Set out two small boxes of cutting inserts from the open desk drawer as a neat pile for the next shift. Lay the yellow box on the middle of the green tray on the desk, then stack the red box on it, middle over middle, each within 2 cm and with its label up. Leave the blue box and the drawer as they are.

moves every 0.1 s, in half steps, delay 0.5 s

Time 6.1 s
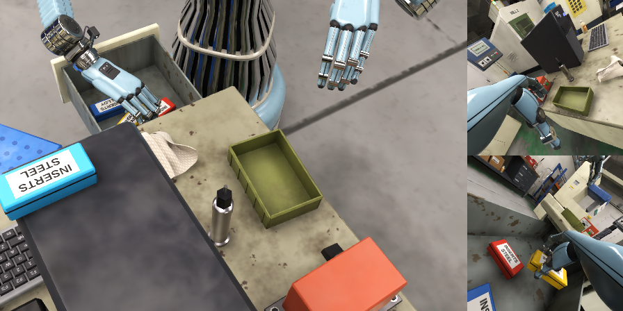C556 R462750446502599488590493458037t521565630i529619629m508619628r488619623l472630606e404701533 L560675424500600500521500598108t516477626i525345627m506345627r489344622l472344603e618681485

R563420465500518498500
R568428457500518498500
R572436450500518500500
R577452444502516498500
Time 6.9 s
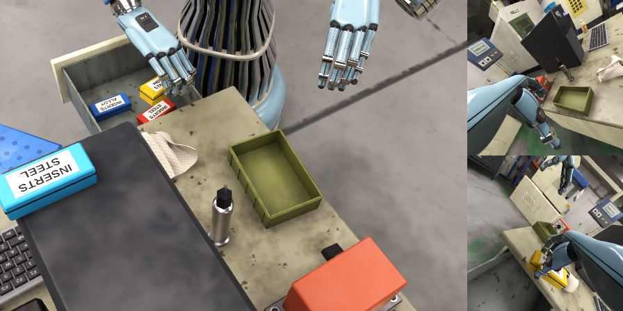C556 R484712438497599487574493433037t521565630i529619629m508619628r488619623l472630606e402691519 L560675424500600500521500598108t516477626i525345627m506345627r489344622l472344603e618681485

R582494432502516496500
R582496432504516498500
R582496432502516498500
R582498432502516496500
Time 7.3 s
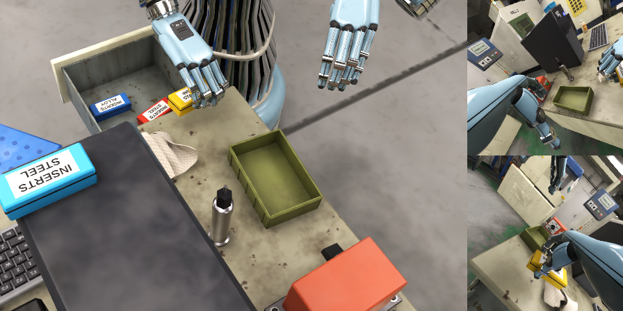C556 R501706425497600491565496424037t521565630i529619629m508619628r488619623l472630606e418692498 L560675424500600500521500598108t516477626i525345627m506345627r489344622l472344603e618681484

R580502432502516496500
R573508436502514498500
R563512443502514498500
R546516454500512496500 L500498502
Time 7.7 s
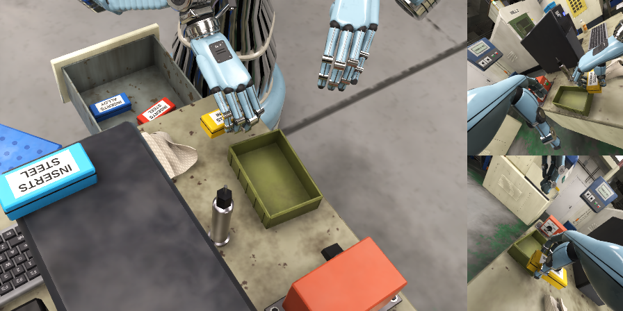C556 R519704410497600496555498416037t521565630i529619629m508619628r488619623l472630606e438689483 L560675424500600500521500598108t516477626i525345627m506345627r489344622l472344603e618681484

R531518466500508496500
R516514481
hold
hold
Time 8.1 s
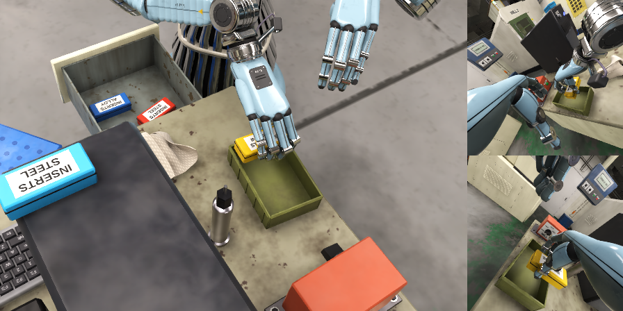C556 R536705396498600500545500411037t521565630i529619629m508619628r488619623l472630606e460683475 L560675424500600500521500598108t516477626i525345627m506345627r489344622l472344603e618681484

hold
R498500500498500500500
R500502502
R498514502
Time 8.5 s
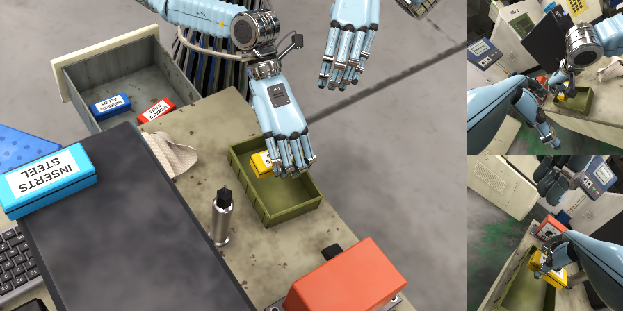C556 R542708390500600501540501409037t521565630i529619629m508619628r488619623l472630606e471679473 L560675424500600500521500598108t516477626i525345627m506345627r489344622l472344603e618681485

R498526500500496500500
R498534500
R498536500
R498534502500500498500
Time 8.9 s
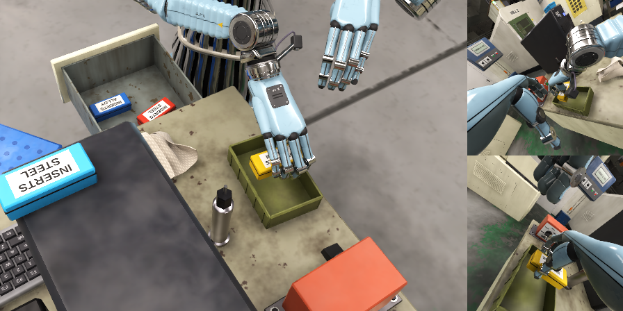C556 R542708390500600500540500408037t521565630i529619629m508619628r488619623l472630606e471679473 L560675424500600500521500598108t516477626i525345627m506345627r489344622l472344603e618681485

R500532502
R500532500
R500528500
R500524502
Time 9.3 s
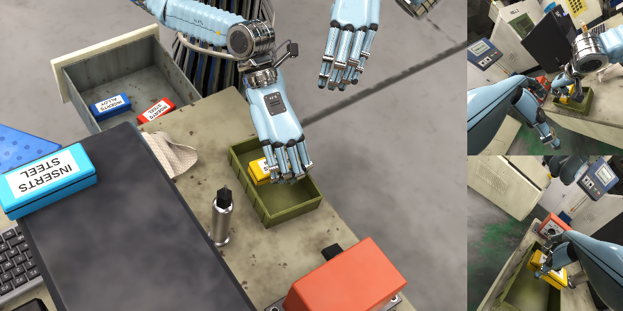C556 R542714390500600500542500409037t521565630i529619629m508619628r488619623l472630606e471682474 L560675424500600500521500598108t516477626i525345627m506345627r489344622l472344603e618681485

R500516502
R500508502
hold
hold
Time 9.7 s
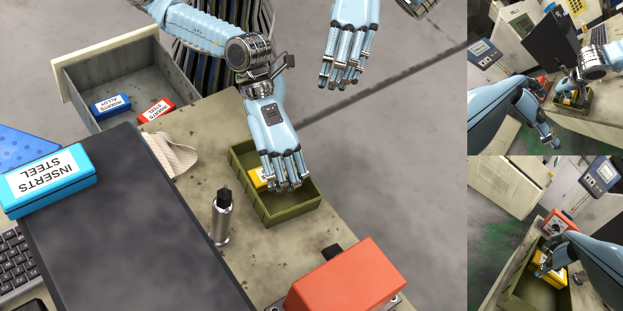C556 R542722390501600500542500409037t521565630i529618629m508619628r488619623l472630606e471686476 L560675424500600500521500598108t516477626i525345627m506345627r489344622l472344603e618681485

Rt500508499i499496500m500497500r500497500
Rt500503500i500499500m500499500r500499500
Rt500499500i500501500m500501500r500501500l500501500
Rt500495500i500503500m500503500r500503500l500504500
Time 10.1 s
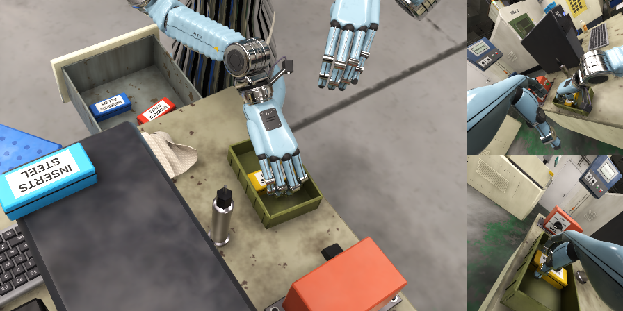C556 R542725390501600500542499409037t521565630i529618629m508619628r488619623l472630606e471687477 L560675424500600500521500598108t516477626i525345627m506345627r489344622l472344603e618681485

Rt501499499i501505500m500505500r500505500l500505500
R500500500t499487499i499516499m499517500r500516499l500515500
Rt496481496i497514499r501515499l501511501
Rt495484496i496505499m499507499r501507499l501504500
Rt497497498i498496499m499496499r500497500
Rt498501500i499494500m499492500r500493500l499498499
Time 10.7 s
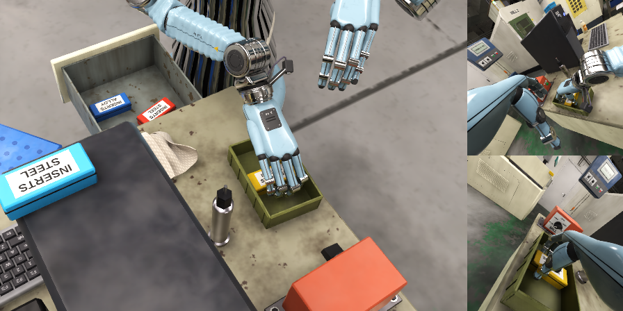C556 R542725390501600500542499409042t521562630i529620629m508621628r488620623l472632606e471687477 L560675424500600500521500598108t516477626i525345627m506345627r489344622l472344603e618681485

Rt499500500l499496499
Rt499500500m500497500l499494499
R500496500l500491500
R500476500l500493500
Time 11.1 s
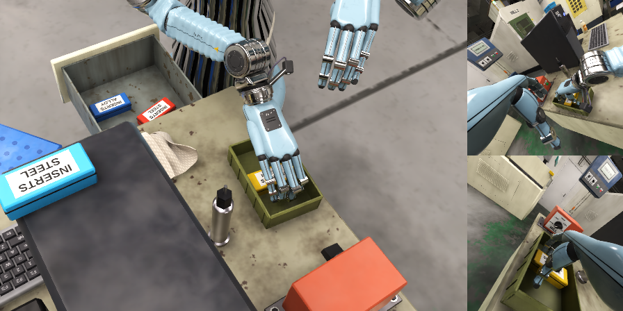C556 R542725390501600500542500409071t518548628i526634628m507636628r489636622l473644607e471687477 L560675424500600500521500598108t516477626i525345627m506345627r489344622l472344603e618681485

R498454504
R484438519500498500500
R467434535502496498500e446492496
R447452556502494498500e421510506
